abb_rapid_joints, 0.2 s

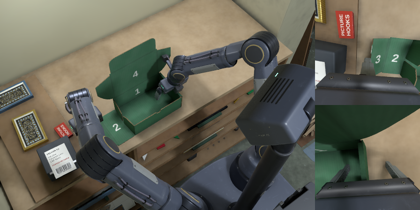R joints -16 39 1 98 -39 38 43, 528 -87 16, 28 3 -96, 2 -100 -2, 108. L joints 15 31 15 88 -32 66 15, 502 291 59, -1 2 -100, 5 -100 -2, 0. Torso joints 424. Base. Camera -183 433 1239, 46 -30 -83, -55 -83 -1
T_ROB_R: MoveAbsJ [-16.1,39.1,1.5,98.3,-39.0,38.0,43.4], vmax, fine, tool0;
T_ROB_R: g_MoveTo 108.1;
T_ROB_L: MoveAbsJ [15.3,30.8,15.5,87.6,-32.1,66.0,15.1], vmax, fine, tool0;
T_ROB_L: g_MoveTo 0.0;
Set_torso [424.5];
Set_base [0.0,0.0,0.0];

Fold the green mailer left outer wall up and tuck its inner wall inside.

T_ROB_R: MoveAbsJ [-16.9,41.4,0.3,98.6,-40.0,37.4,44.9], vmax, fine, tool0;
T_ROB_R: g_MoveTo 109.9;
T_ROB_L: MoveAbsJ [10.3,31.6,16.3,87.8,-31.2,66.9,20.2], vmax, fine, tool0;
T_ROB_L: g_MoveTo 0.5;
Set_torso [422.6];
